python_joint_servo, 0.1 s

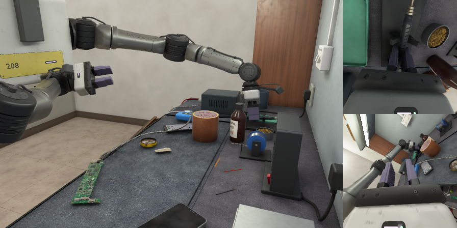R joints 69 2 -110 136 -38 -96 138, 290 135 983, 74 66 14, 50 -40 -77, 29. L joints 77 52 -94 46 105 -62 8, 640 544 798, 23 -15 -96, 28 -94 21, 12. Torso joints 252. Base. Camera 959 -408 1117, -58 76 -30, 80 60 -1
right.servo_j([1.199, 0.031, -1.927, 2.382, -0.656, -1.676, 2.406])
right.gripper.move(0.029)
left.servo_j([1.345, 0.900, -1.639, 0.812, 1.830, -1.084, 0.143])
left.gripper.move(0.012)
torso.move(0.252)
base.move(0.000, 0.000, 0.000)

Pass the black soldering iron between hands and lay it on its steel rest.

right.servo_j([1.199, 0.031, -1.927, 2.383, -0.655, -1.678, 2.405])
left.servo_j([1.342, 0.898, -1.639, 0.806, 1.834, -1.089, 0.139])
left.gripper.move(0.028)
